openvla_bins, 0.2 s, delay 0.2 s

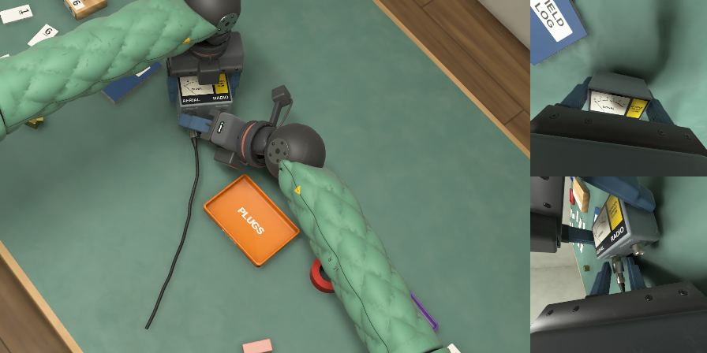R -113 -82 1316, -75 -24 61, 56 26 79, 28. L -103 -139 1346, -12 50 86, 98 -10 19, 85. Camera 1184, 13 -43 -89

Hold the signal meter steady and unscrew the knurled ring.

128 129 128 128 136 124 0 129 129 128 128 128 128 174
